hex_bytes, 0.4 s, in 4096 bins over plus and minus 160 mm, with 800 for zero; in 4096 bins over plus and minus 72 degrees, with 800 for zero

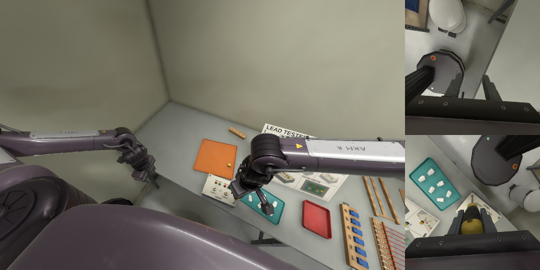R 148 551 158, 0 100 -1, -92 -1 -40, 33. L -260 652 271, 0 100 0, 23 0 97, 42. Base. Head 20 50. Camera 755, 0 77 64, 100 0 0

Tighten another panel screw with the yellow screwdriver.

8027FA7A88028026AEFED8008008008008008009D2800800800800800
